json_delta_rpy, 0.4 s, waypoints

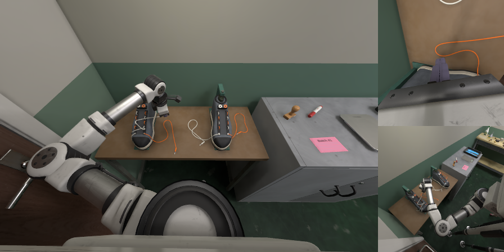R 734 140 106, 26 0 -97, -92 -30 -25, 0. Base. Camera 247 1 602, 63 1 -77, 1 -100 0

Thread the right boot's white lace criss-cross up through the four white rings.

{"arm": {"position": {"x": 77.5, "y": -39.7, "z": -57.9}, "rotation": {"roll": -1.0, "pitch": 11.4, "yaw": 17.5}}, "base": {"forward": -0.1, "left": 0.0, "turn_left": 0.0}}
